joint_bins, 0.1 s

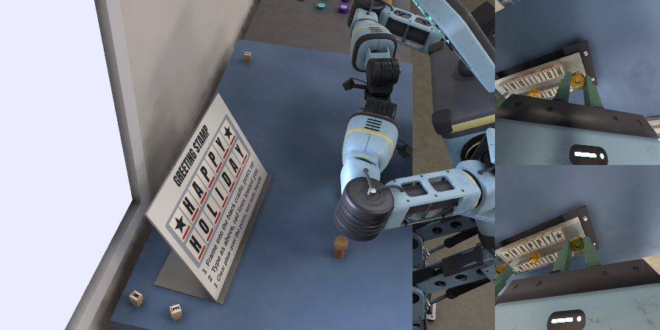R joints 127 24 -89 130 -84 89 115, 329 -55 63, 0 0 -100, -15 -99 0, 23. L joints 128 39 -90 138 97 -89 -113, 330 129 63, 0 0 -100, 52 85 0, 23. Torso joints 348. Base. Camera 441 1144 1033, 14 -71 -69, -98 -21 2

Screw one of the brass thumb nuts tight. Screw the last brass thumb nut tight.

129 128 127 128 129 127 173 31 128 128 128 128 129 128 83 31 128 128 128 128
